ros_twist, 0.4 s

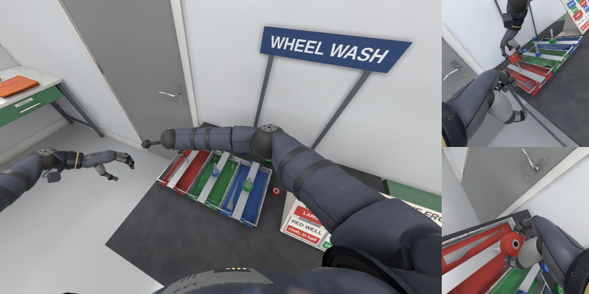R 602 103 146, 1 -8 -100, 100 -1 1, 51, tips 15 13 124, 24 79 125, 6 79 125, -10 43 56, -22 42 51. L 504 343 166, -10 -34 -93, -50 83 -25, 60, tips 15 -9 124, 21 -84 125, 4 -84 125, -13 -84 122, -27 -86 109. Base. Head -8 50. Camera 127 -10 715, 64 -9 -77, -14 -99 0

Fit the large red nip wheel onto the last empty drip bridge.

right_twist: {linear: {x: 0.000, y: -0.001, z: -0.021}, angular: {x: 0.01, y: 0.00, z: 0.00}}
right_gripper: {position: 0.036}
right_thumb: {thumb_x: 0.000, thumb_y: 0.000, thumb_z: 0.000}
right_index: {index_x: 0.000, index_y: 0.000, index_z: 0.000}
right_middle: {middle_x: 0.000, middle_y: 0.000, middle_z: 0.000}
right_ring: {ring_x: 0.000, ring_y: 0.000, ring_z: 0.000}
right_little: {little_x: 0.000, little_y: 0.000, little_z: 0.000}
left_twist: {linear: {x: 0.000, y: 0.000, z: 0.000}, angular: {x: 0.00, y: 0.00, z: 0.00}}
left_gripper: {position: 0.060}
left_thumb: {thumb_x: 0.000, thumb_y: 0.000, thumb_z: 0.000}
left_index: {index_x: 0.000, index_y: 0.000, index_z: 0.000}
left_middle: {middle_x: 0.000, middle_y: 0.000, middle_z: 0.000}
left_ring: {ring_x: 0.000, ring_y: 0.000, ring_z: 0.000}
left_little: {little_x: 0.000, little_y: 0.000, little_z: 0.000}
cmd_vel: {linear: {x: 0.000, y: 0.000}, angular: {z: 0.000}}
head: {pan: 0.00, tilt: 0.00}
